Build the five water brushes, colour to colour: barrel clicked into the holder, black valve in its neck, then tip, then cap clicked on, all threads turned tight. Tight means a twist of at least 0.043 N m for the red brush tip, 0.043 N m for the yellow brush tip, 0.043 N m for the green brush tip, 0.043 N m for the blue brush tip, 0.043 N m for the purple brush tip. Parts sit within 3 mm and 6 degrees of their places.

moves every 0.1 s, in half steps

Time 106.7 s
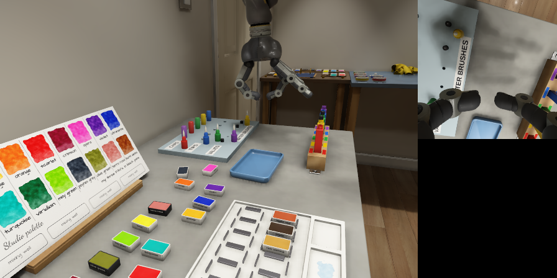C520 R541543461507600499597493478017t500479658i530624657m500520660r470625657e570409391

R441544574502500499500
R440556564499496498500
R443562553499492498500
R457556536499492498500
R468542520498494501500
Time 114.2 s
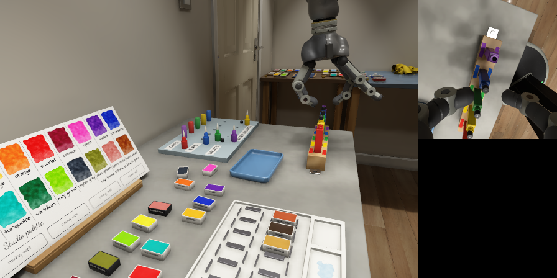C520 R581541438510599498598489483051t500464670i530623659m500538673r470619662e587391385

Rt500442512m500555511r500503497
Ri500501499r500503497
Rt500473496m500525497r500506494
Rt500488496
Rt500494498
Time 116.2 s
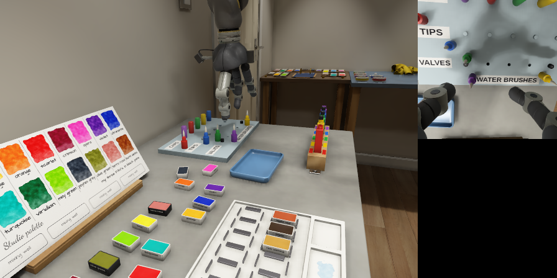C520 R517545450504600505535494594075t500442676i530625657m500541678r470619662e571410397

R430522469499452502500t500510500m500488500
R453516476499466502500t500510500m500488500
R477508486499482502500t500512500m500494500
Rt500512500m500495500
R502500499501500502500t500512500m500496500
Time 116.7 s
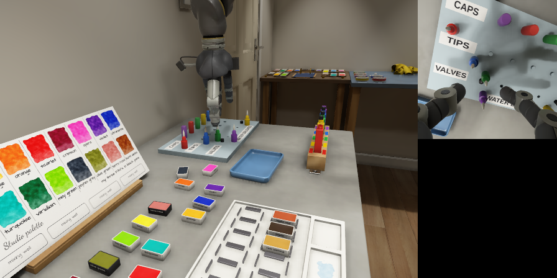C520 R508548445502600505513495599047t500457676i530625657m500528678r470619662e567415398

R502500499t500512500
Rt500512500
Rt500501499m500497499
Rt500502500m500499500
Rt500501500m500499500
Rt500506499i500497502m500495498r500504496
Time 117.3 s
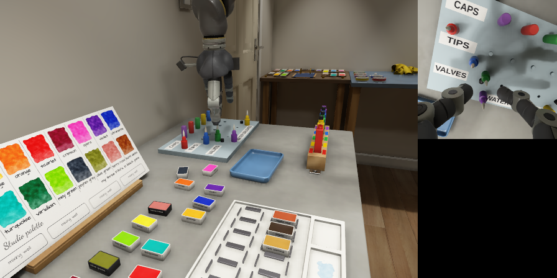C520 R508548445501600505514494599034t500467676i530625657m500524678r470619662e567414398

Rt500502500i500500499m500501500r500506495
Ri500501499m500501500
Rt500502500i500500501m500498500r500504496
R500502500t500503500i500501500m500501500r500503497
R501516502t500502500i500499501m500498500r500501499
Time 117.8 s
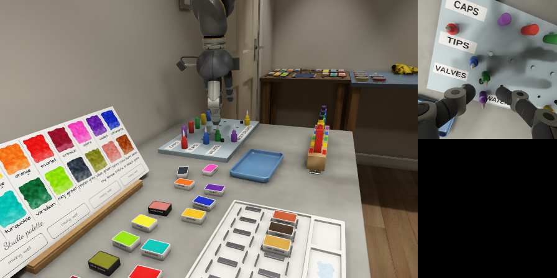C520 R508549445501600505514494599028t500471676i530624657m500523677r470623658e567414398

R501536502t500502500i500501499m500503501r500502498
R501552502
R502556501501500502500t500503500i500501499m500499500
R502544501t500501500
R501528502t500503499i500496503m500493498r500497503
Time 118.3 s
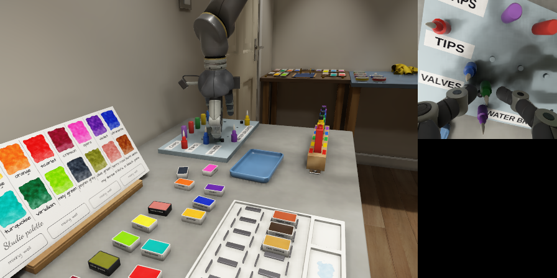C520 R508561446501600505514494599026t500473676i530625657m500523678r470625657e564421400

R500514500t500500501i500499500m500499500r500500501
Rt500503499i500499501m500496499r500498502
Rt500501501i500503498m500501501r500501499
Rt500501500i500501499m500499500
R500500500t500501501i500501499m500500501
Rt500505500m500496500
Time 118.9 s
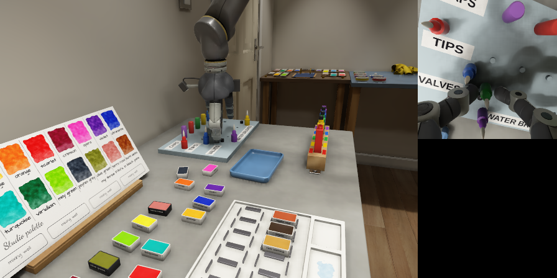C520 R508562446501600506514494599022t500475676i530624658m500520678r470622660e563423401

R500500500500498500500
Rt500505500m500496500
R500498500500502500500t500505500m500496500
R502480499t500502499i500499501m500497499
R502458499t500504498i500495504m500493497r500500499
